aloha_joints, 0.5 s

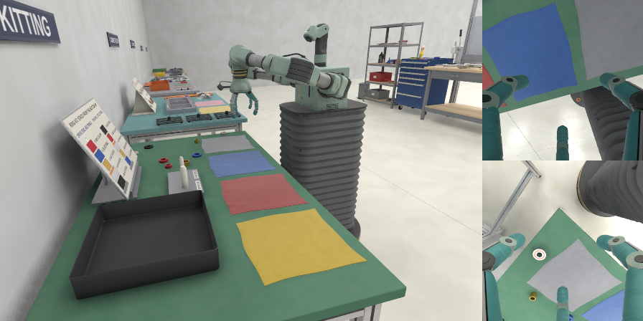R joints 98 38 -79 113 -123 128 109, 436 -161 156, 0 0 -100, -21 98 0, 105, tips 0 -64 147, 51 30 147, -51 30 147. L joints 110 37 -91 92 -117 124 -65, 512 205 204, 0 0 -100, 21 -98 0, 104, tips 0 63 147, 50 -29 147, -50 -29 147. Torso joints 317. Base. Camera 818 1464 481, -21 -91 -37, -97 24 -5
[1.921, 0.652, -1.596, 1.604, -2.044, 2.171, -1.140, 0.73, 0.000, 0.063, 0.147, 0.050, -0.029, 0.147, -0.050, -0.029, 0.147, 1.711, 0.664, -1.373, 1.977, -2.150, 2.232, 1.908, 0.74, 0.000, -0.064, 0.147, 0.051, 0.030, 0.147, -0.051, 0.030, 0.147, 0.317, 0.000, 0.000, 0.000]

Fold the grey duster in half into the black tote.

[1.821, 0.586, -1.543, 1.594, -2.109, 2.151, -0.719, 0.47, 0.000, 0.048, 0.147, 0.031, -0.018, 0.147, -0.031, -0.018, 0.147, 1.714, 0.598, -1.456, 1.867, -2.139, 2.130, 1.554, 0.47, 0.000, -0.048, 0.147, 0.032, 0.018, 0.147, -0.032, 0.018, 0.147, 0.317, 0.000, 0.000, 0.000]
